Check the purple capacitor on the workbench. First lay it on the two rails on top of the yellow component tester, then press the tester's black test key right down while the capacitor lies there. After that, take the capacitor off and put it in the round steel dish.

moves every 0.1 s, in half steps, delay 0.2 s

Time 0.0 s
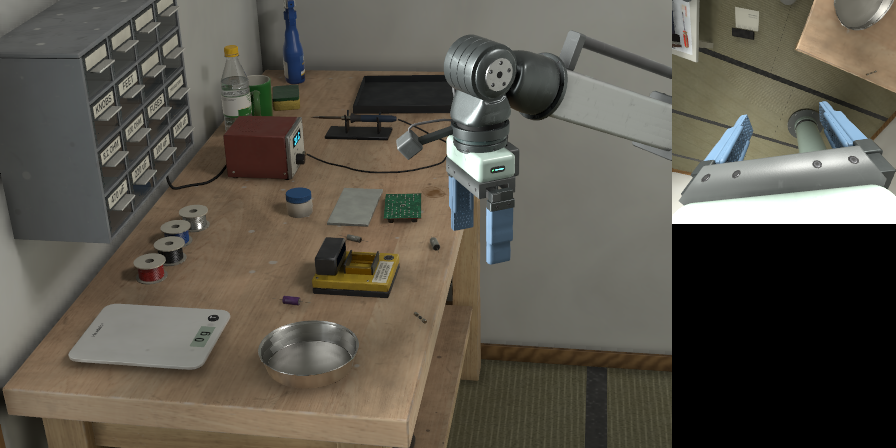C526 R536660562499600499469501595094e556614574

hold
R495502507498502502500
R485506519496504509500
R474510535493508516500
R464514547490512522500
R452518561487514527500
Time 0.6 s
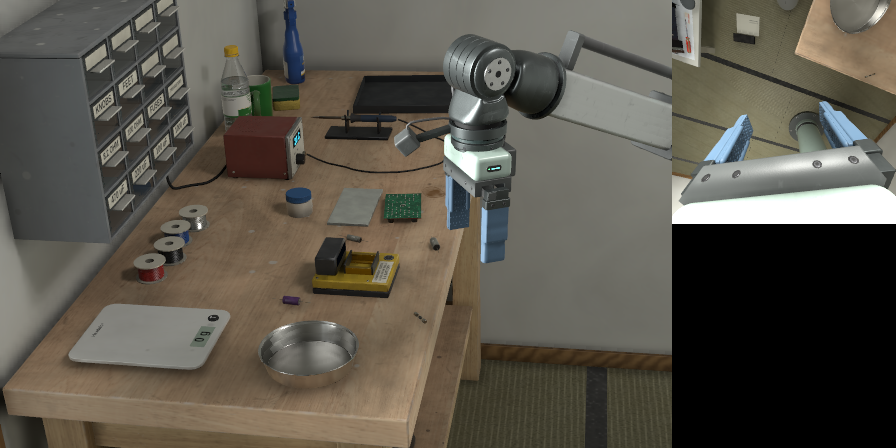C526 R534661564495600497471502596094e556614576

R446522573485516529500
R442524582485518529500
R439524588486520525500
R437526591491520518500
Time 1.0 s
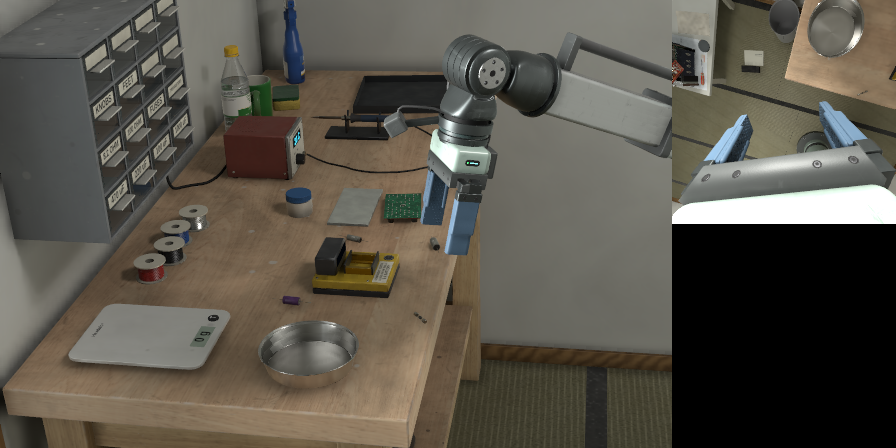C526 R524665577476597489480507598094e558619591

R437528593496520511460
R439528599499522504460
R442526596500520502460
R441528598502520500500
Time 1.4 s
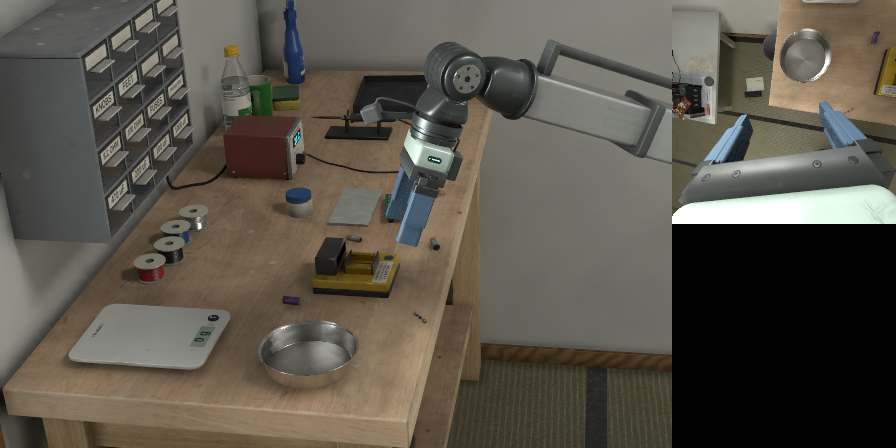C526 R511671596464592487493511599094e554627609

R440530596502520502460
R442528596504520501467
R442528598506520501500
R441528600506522501500
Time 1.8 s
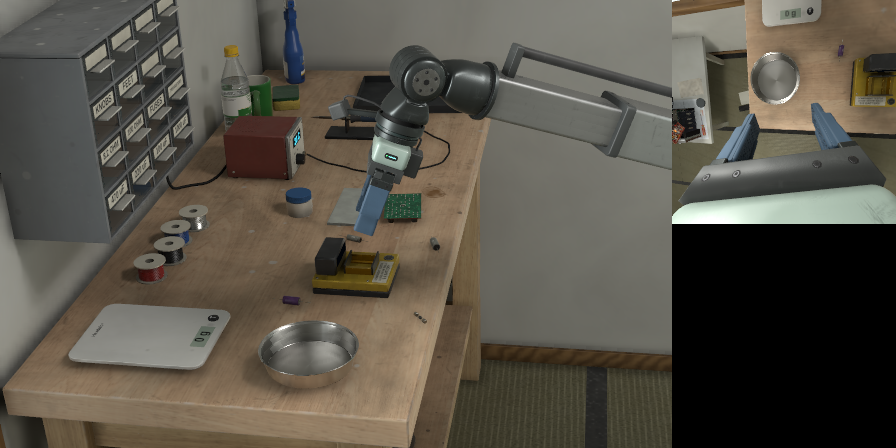C526 R501676613463592492506511599074e544632623

R441528598506522501500
R444532594506520501500
R443538590506518501500
R449548578504516501500
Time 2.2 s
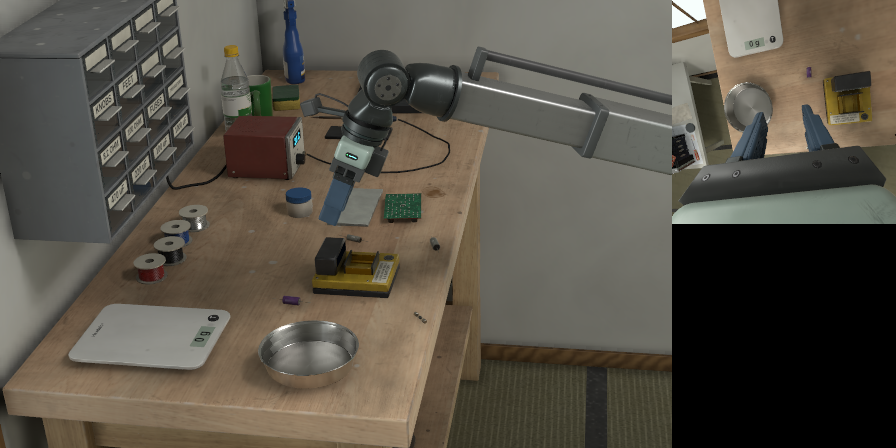C526 R487682636462592503522506597050e534637636

R452564561504512501500
R463576541502508500500
R471576521
R481564509
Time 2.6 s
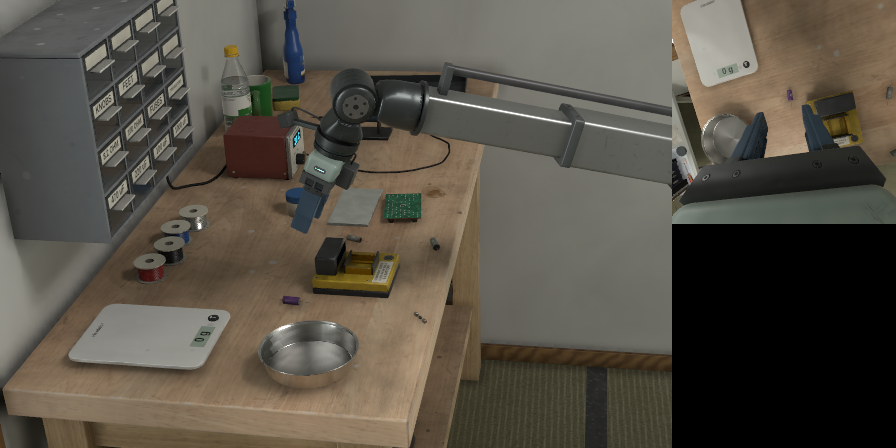C526 R477693651462592509532504595050e524645647

R488544502
R496524501
R498510500
hold
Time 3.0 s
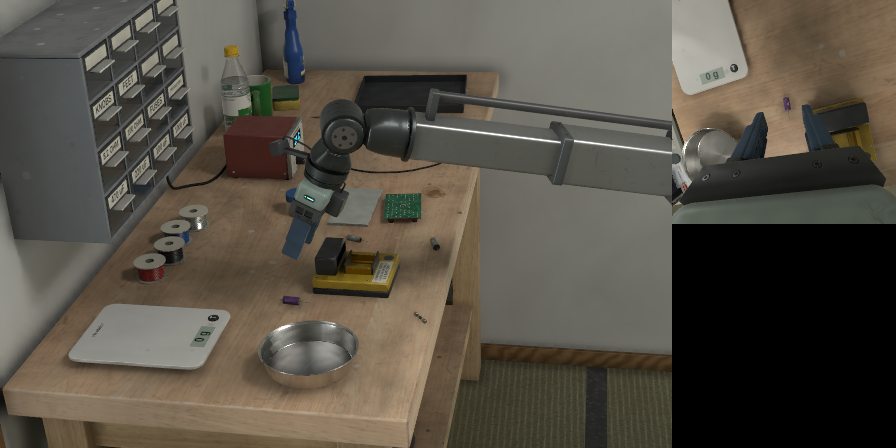C526 R473704653462592509533504594050e519657649

R500500500
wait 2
R500502500500500500474
R494518501
R490538502
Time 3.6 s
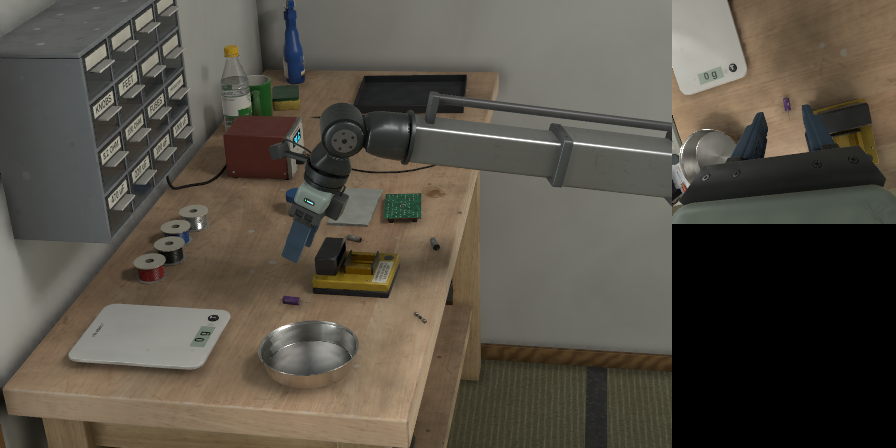C526 R473706653462592509533504594050e519658649

R487556504
R485562505500498500500
R483562505
R485560505
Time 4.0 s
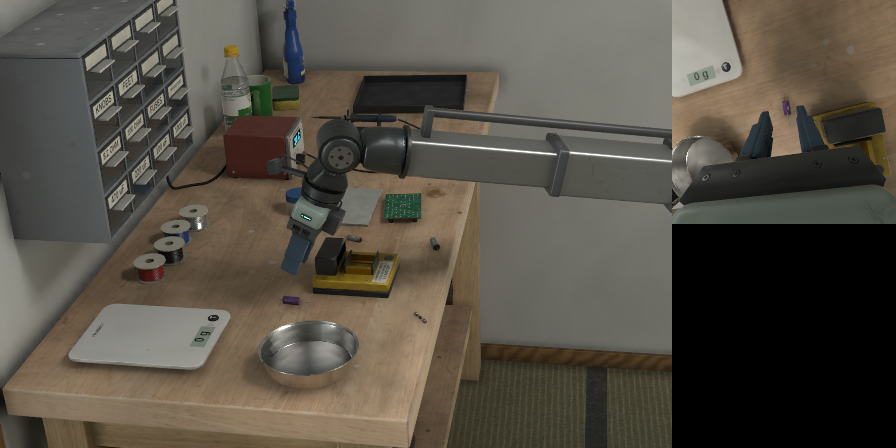C526 R471714653462592509533504594031e518664650

R489548504
R492536501
R494524501
R496520501
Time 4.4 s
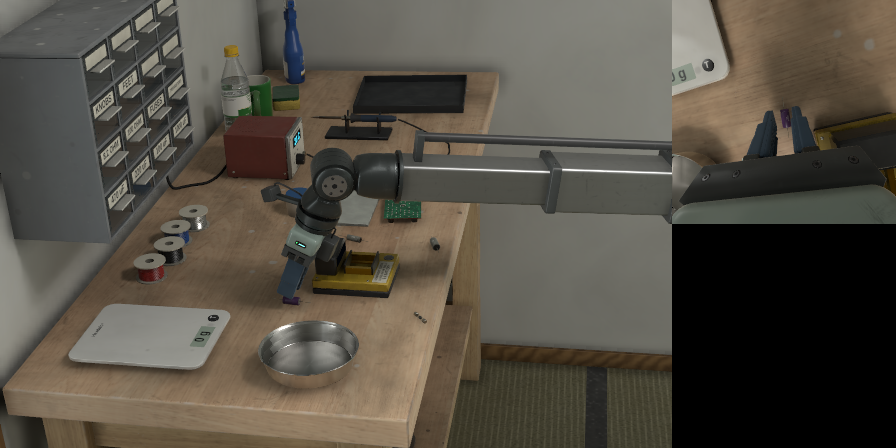C526 R468725654462592509532504595024e515675651

R498514500
hold
R500502500
R500500500500500500486
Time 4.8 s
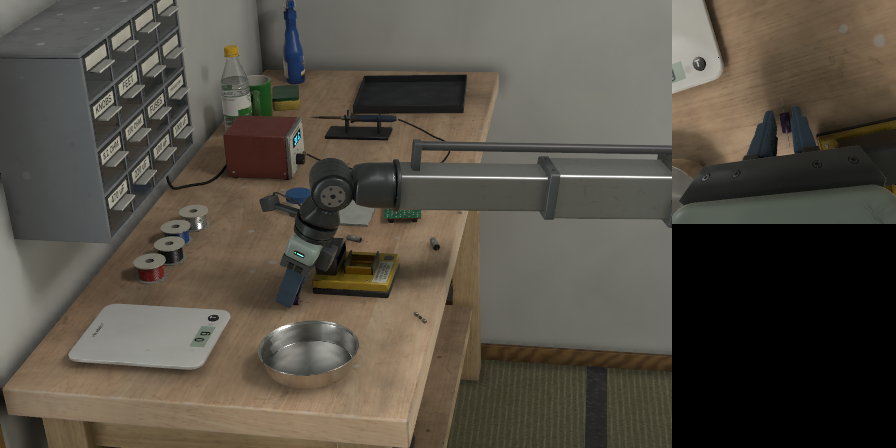C526 R467729654462592509532504595024e514679651

hold
hold
hold
hold
hold
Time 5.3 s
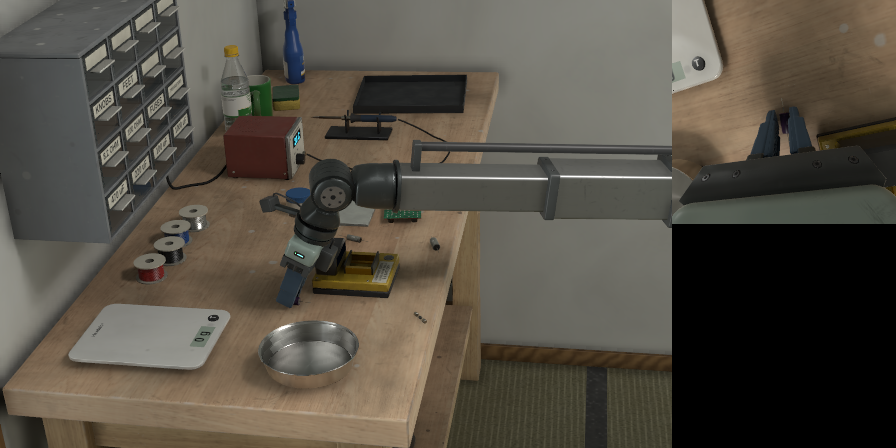C526 R467729654462592509532504595014e514679651

hold
R500500500500500500495
R500500500500500500504
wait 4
R505484503500506502500
R512466508500516502500
R518450511500526502500
R521446515500534500500
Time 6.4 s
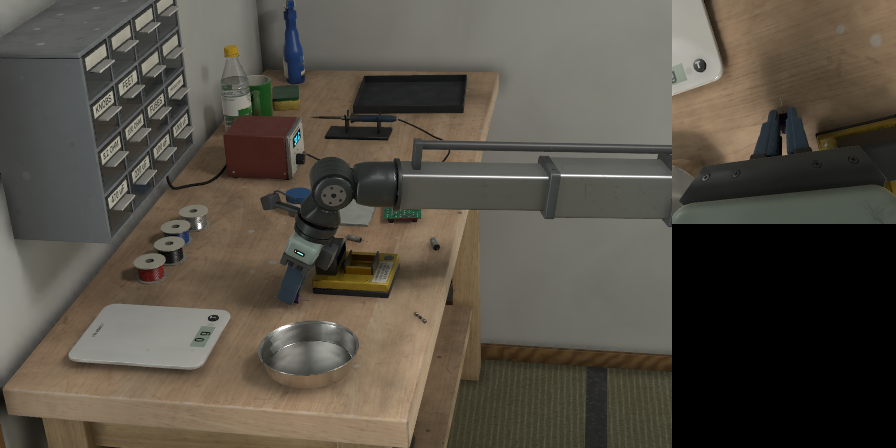C526 R468727655462592510534504594013e514678651

R525446514498538500500
R525452516498538502500
R527462515500538502500
R527468515500540502500
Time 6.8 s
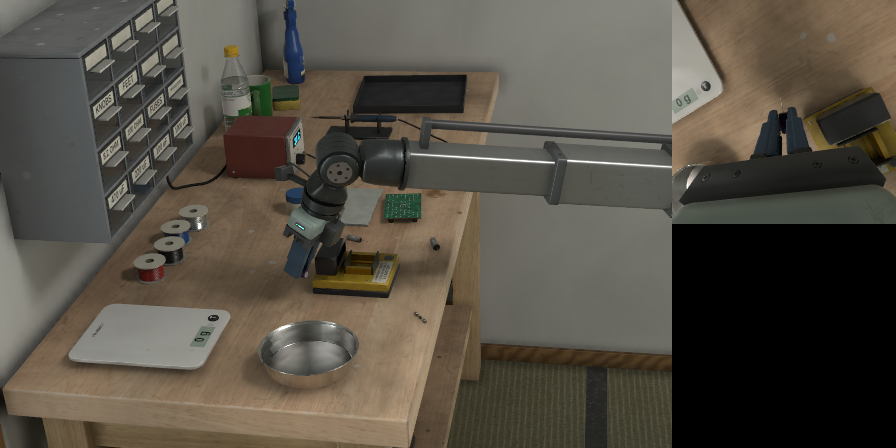C526 R472717657464592517553505585013e517669649

R527474515500540500500
R527482515498540500500
R527486515498540502500
R529490515500540502500
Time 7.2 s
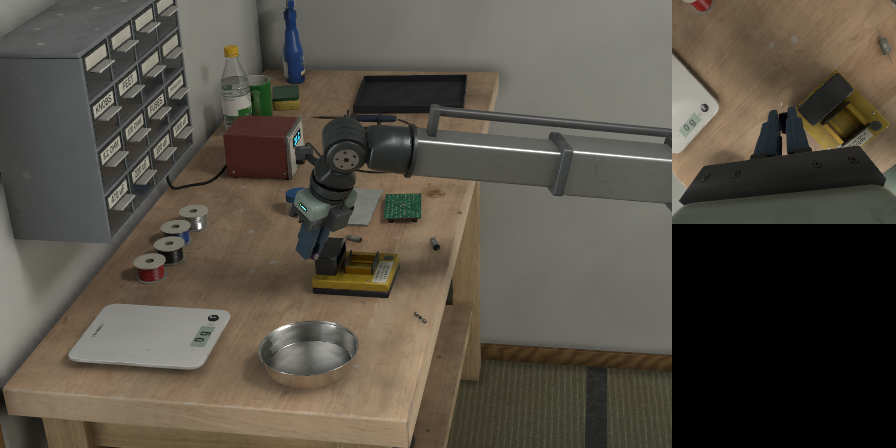C526 R478710661470591527576506565013e520663647

R527494515500538502500
R529496515498540500500
R530498517498540500500
R527500515500538502500
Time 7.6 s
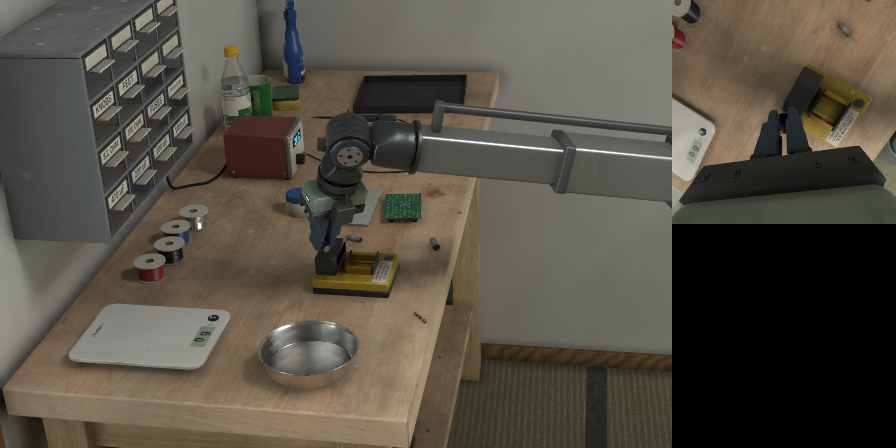C526 R484708664477591534591508541013e521661646

R529502515500540502500
R531504515500540500500
R531506515498538500500
R531506515498538502500
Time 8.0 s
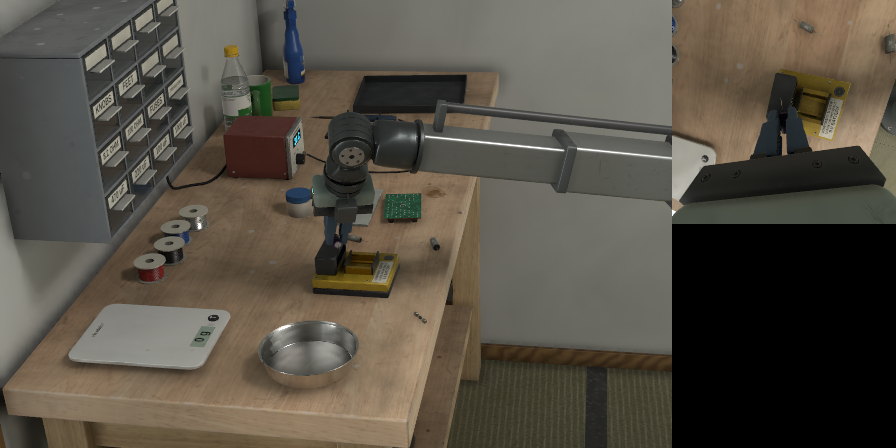C526 R490708667486591539599509514013e522661647

R533508514498536502500
R531512515500534500500
R526514511500526500500
R518514509500516500500
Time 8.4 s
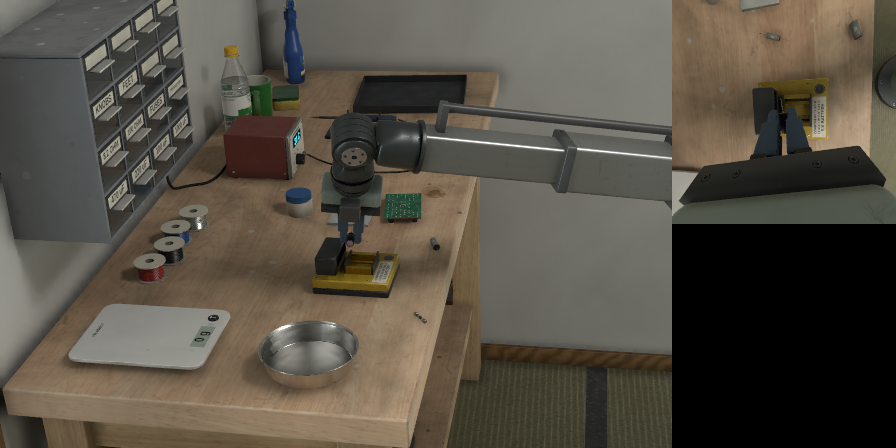C526 R496709670495591540599510490013e523662649

R511510504500508500500
hold
hold
hold
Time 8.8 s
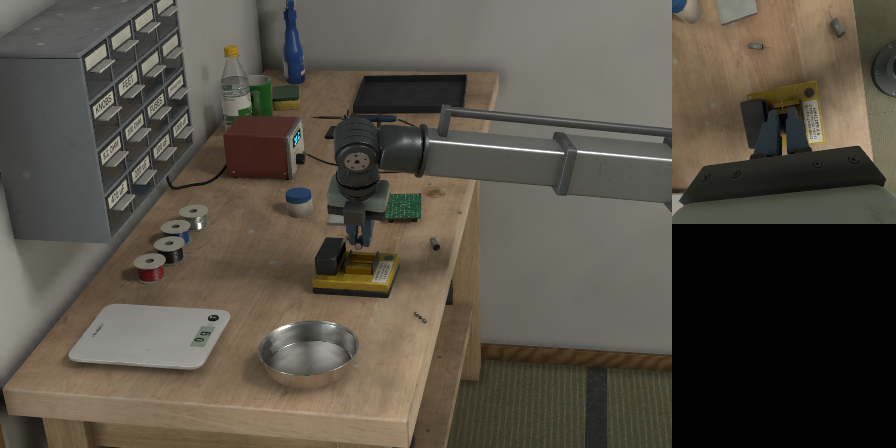C526 R500712671500591540597510477013e524664650

hold
R500516502
R502530502
R502534502
R500526500
R498522500
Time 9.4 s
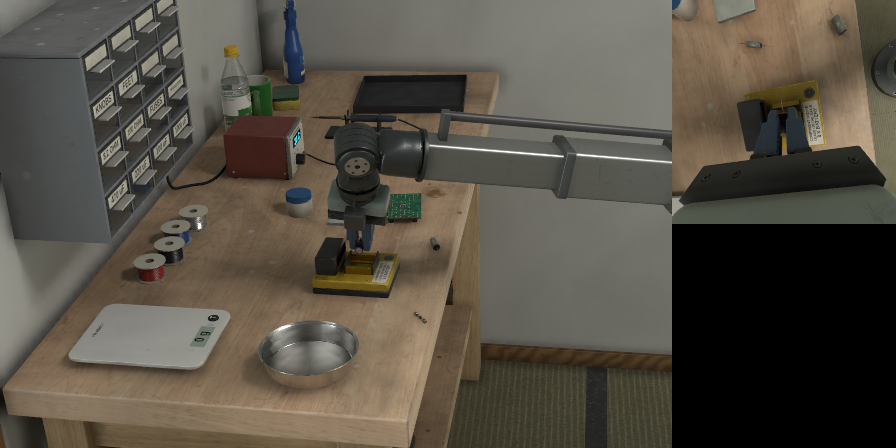C526 R500715672500591540597510477013e524667650

R500516500500500500510
R500512500500500500505
hold
R500502500
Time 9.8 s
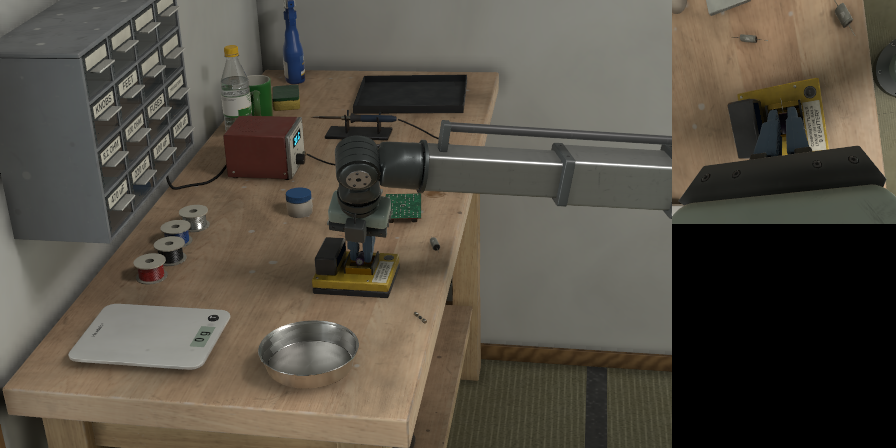C526 R500720672500591540597510477013e524671650

hold
hold
hold
hold
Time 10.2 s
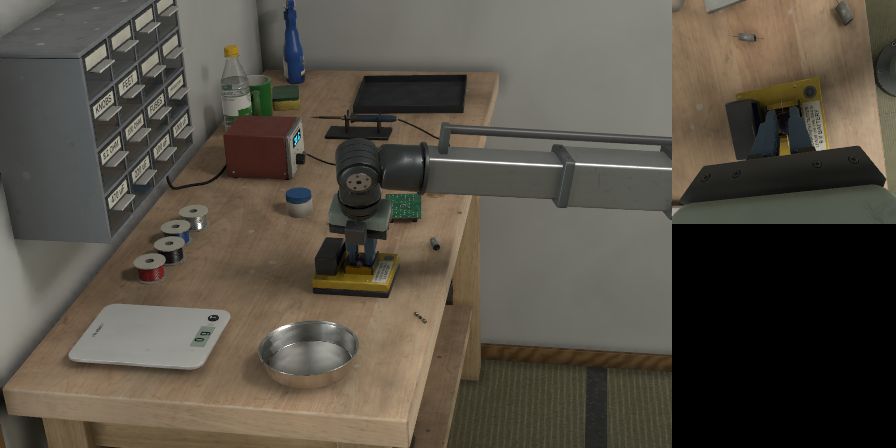C526 R500721672500591540597510477018e524672650

hold
R500484500
R502470502
R520466509497500496500
R540474517497500492500
R560484526498500490500
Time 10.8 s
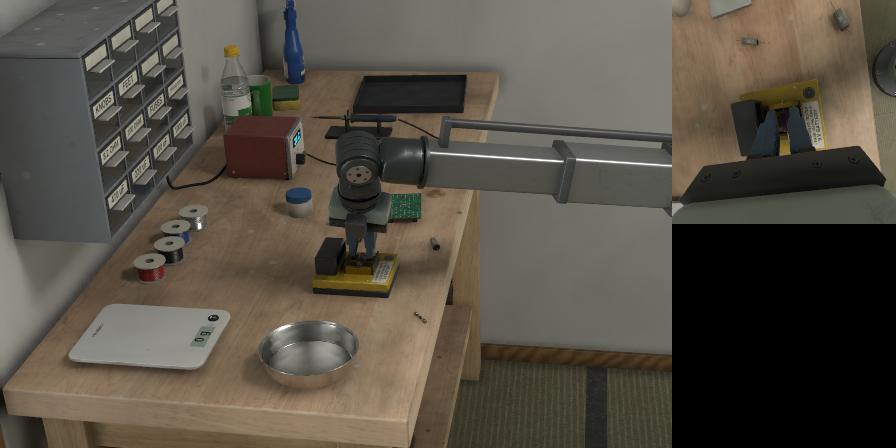C526 R500718672500591540597510477018e525669650

R566498529498500488500
R553518525498500488500
R533532516
R516538507499500496500
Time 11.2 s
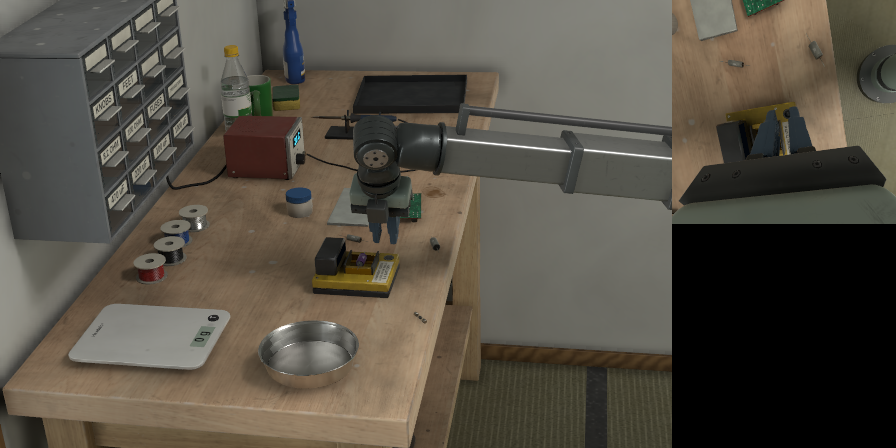C526 R512714677507592538597502477018e532666655

R507534503
R500528500
R500522498
hold
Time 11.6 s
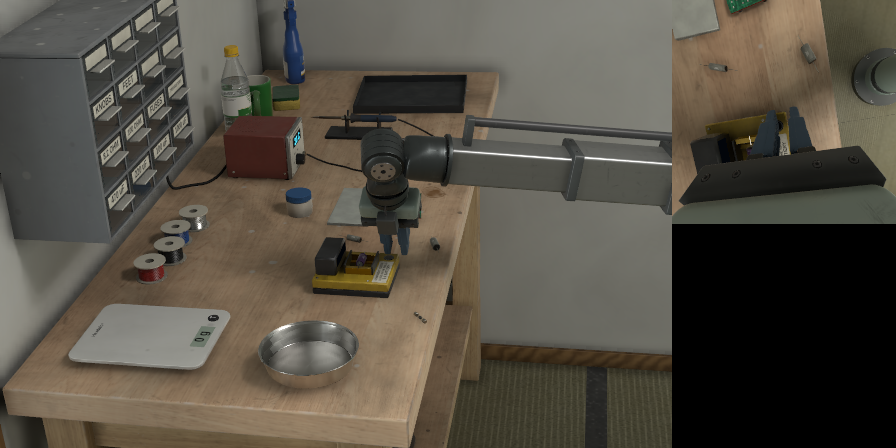C526 R515722679509592538597500477018e534672658

hold
R500490500
R496470499
R482456493501500504500
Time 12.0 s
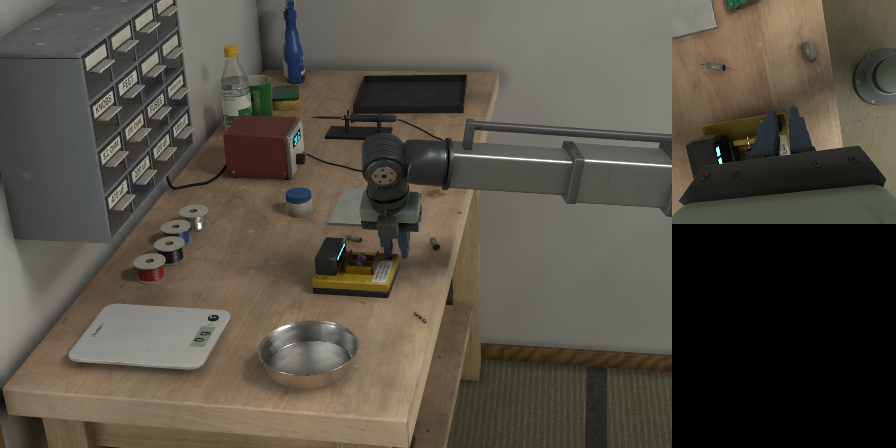C526 R515723679509592538597500477018e535674658

R465458484501500508500
R445474475502500510500
R434492471502500512500
R442502474502500510500
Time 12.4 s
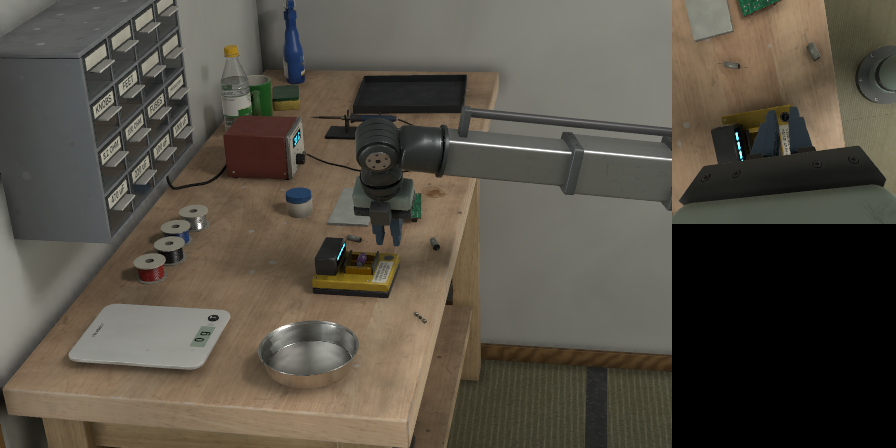C526 R512716677507592539597503477018e532667656

R462502482501500508500
R480502491
R493500497
hold
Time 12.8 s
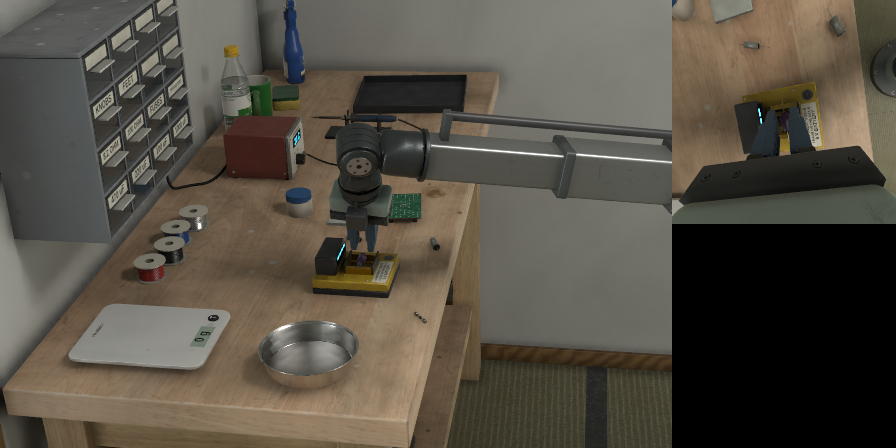C526 R500715672500592540597510477018e525666651

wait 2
R500510500
R498518500
R498522500
R500518500
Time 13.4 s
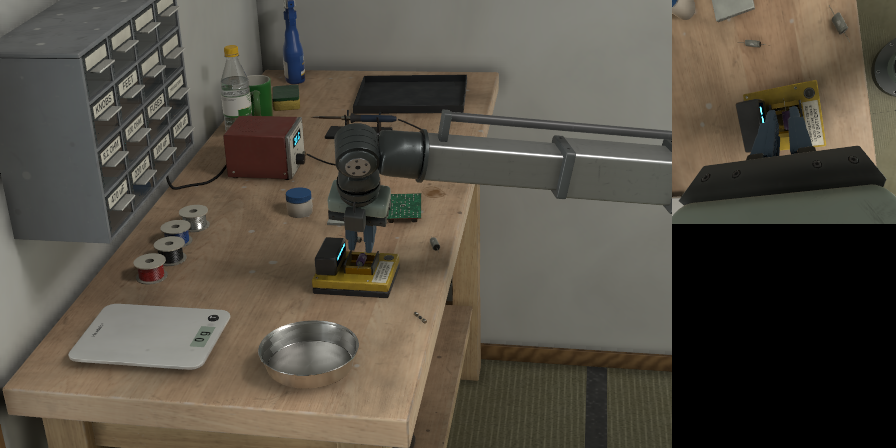C526 R500715672500592540597510477018e524667651

R502514500
R500512500
R500508500
hold
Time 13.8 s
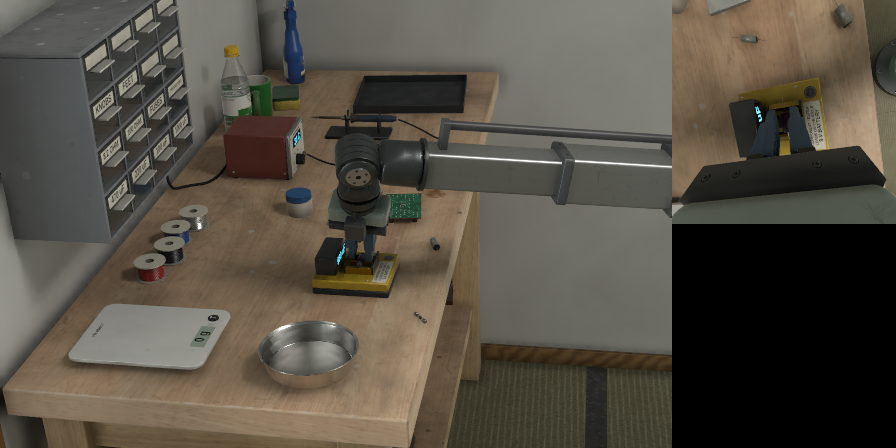C526 R500719672500592540597510477018e524670651

hold
R500502500500500500491
hold
hold
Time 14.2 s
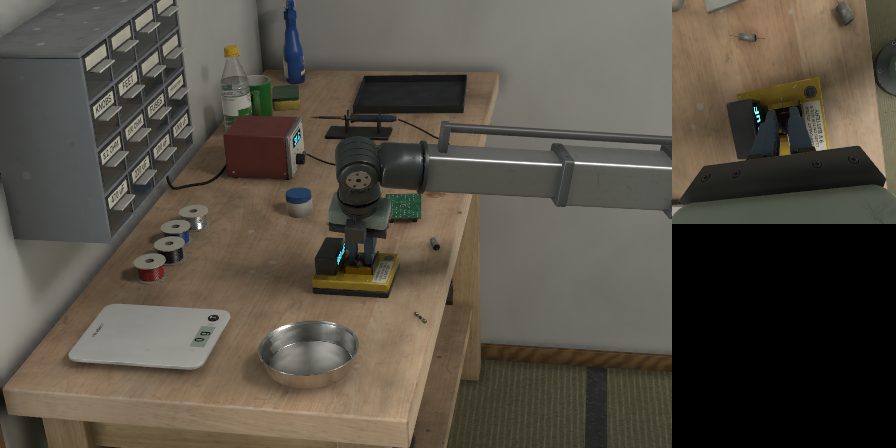C526 R500720672500592540597510477018e524671651

hold
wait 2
R500500500500500500496
R500500500500500500504
hold
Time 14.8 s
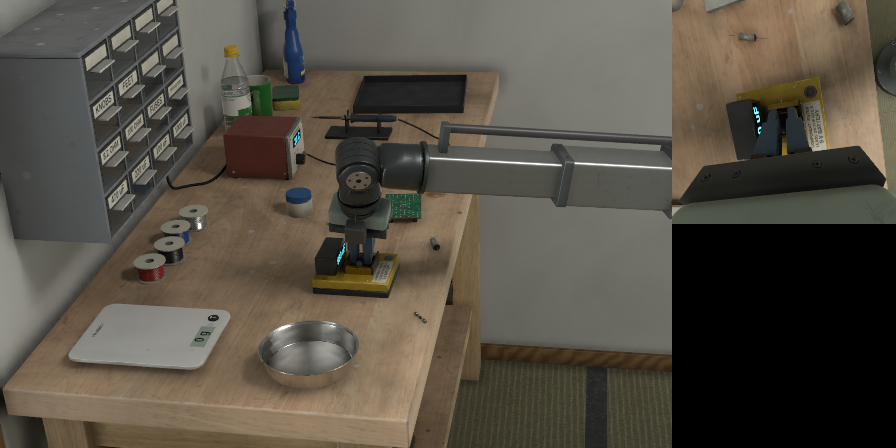C526 R500720672500592540597510477013e524672651

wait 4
R497480496500496500500
R496462487500492500500
R487452460500482502500
R476454433500472502500
R468462414500464500500
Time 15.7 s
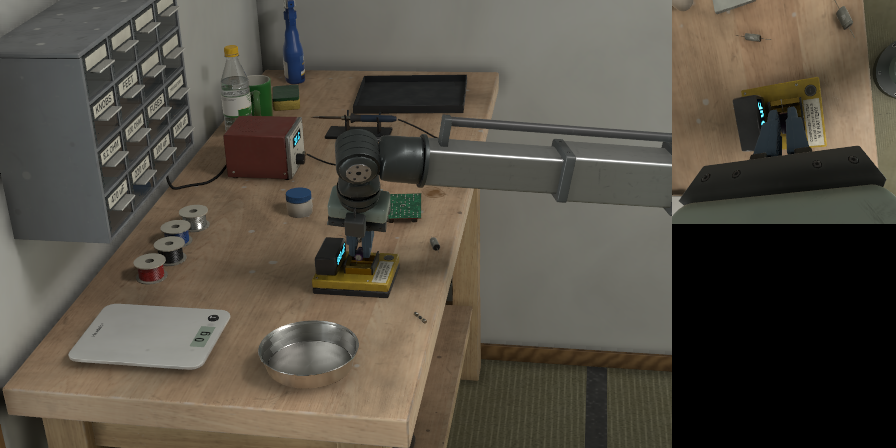C526 R499716670499592540598510480013e524668650

R468474412500464500500
R469484410500462502500
R469490408500462502500
R468496410500462502500
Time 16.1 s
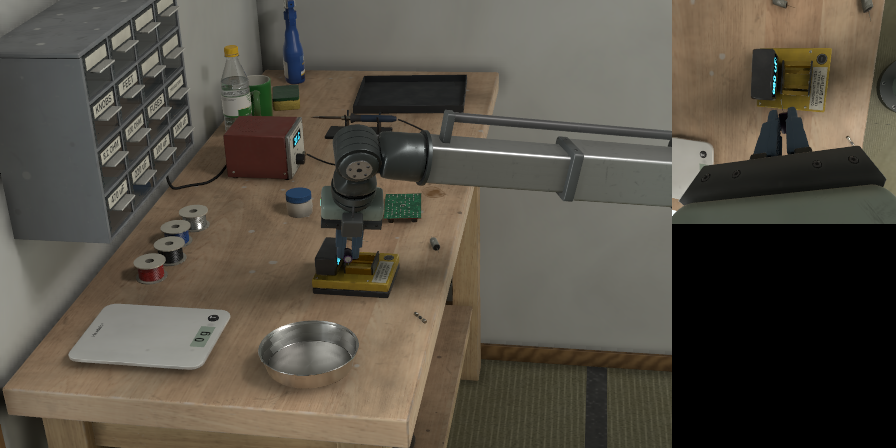C526 R494709656490592539599510501013e524662637

R467500408498462500500
R469502410498462500500
R469504408500462500500
R468510404500462502500
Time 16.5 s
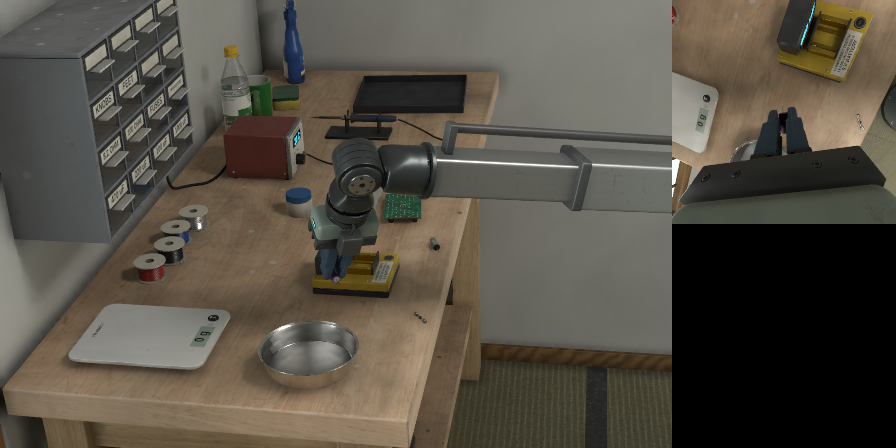C526 R487708635478592534595511531013e523660622

R469516406498466502500
R472526414498470500500
R474534423500476500500
R482534446500484500500
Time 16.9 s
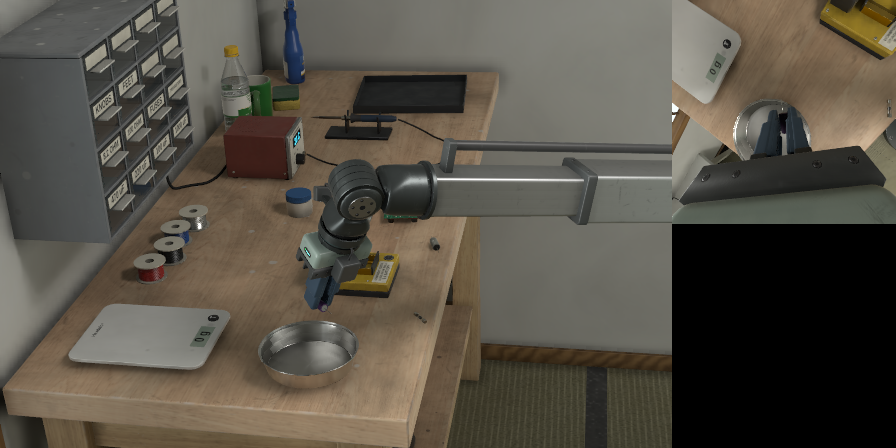C526 R481710616470591527584512553013e522662609

R490524467
R496512487498498500500
hold
R500500500
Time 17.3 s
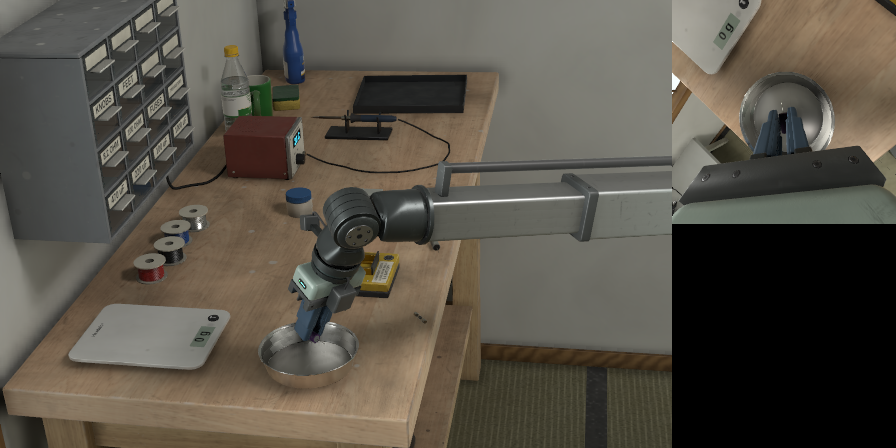C526 R477716605467591524578512561013e520667600

hold
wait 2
R498514500
R496530501
R496538499
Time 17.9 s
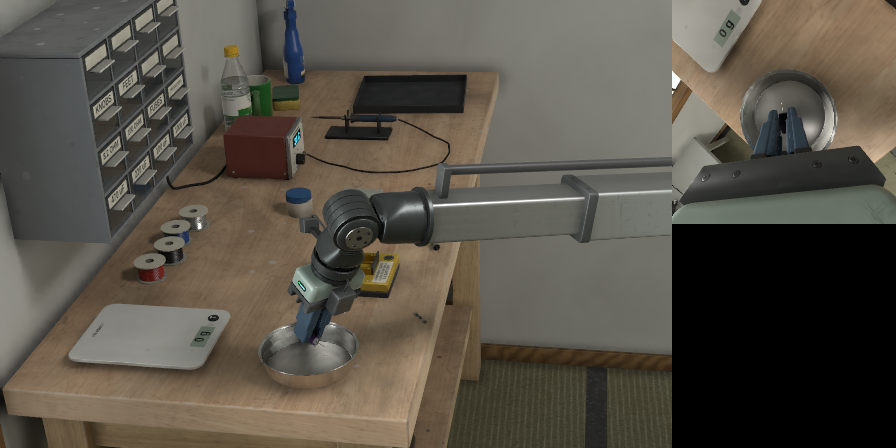C526 R477716605467591524578512561013e519668600

R498534498
R500524500
R500518500500500500510
R500512500
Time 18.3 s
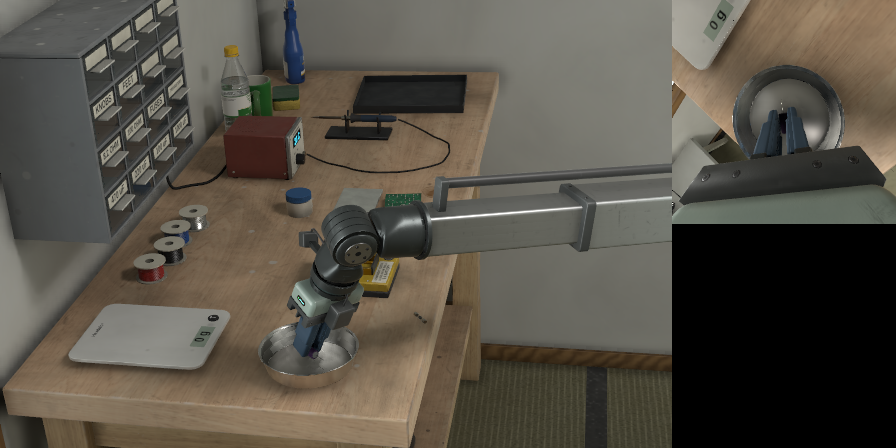C526 R476723605467591524578512561013e519674599

hold
hold
hold
hold
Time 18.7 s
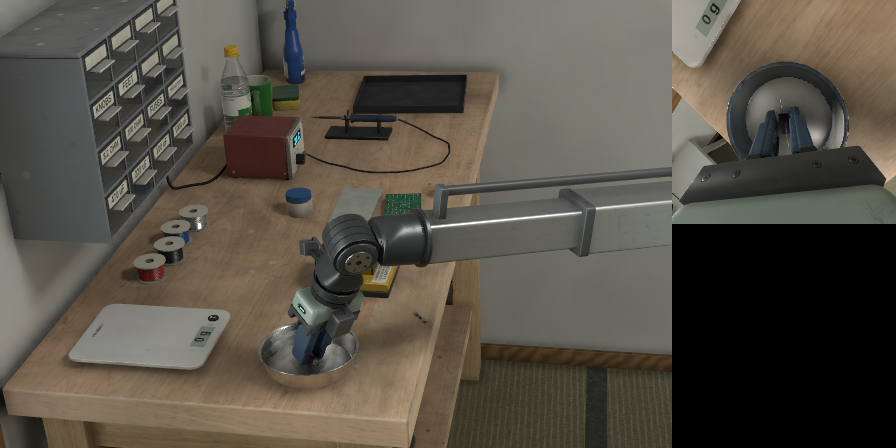C526 R476725605467591524578512561020e519676599

hold
R500480500
R502458502500500500540
R515436503496498501540
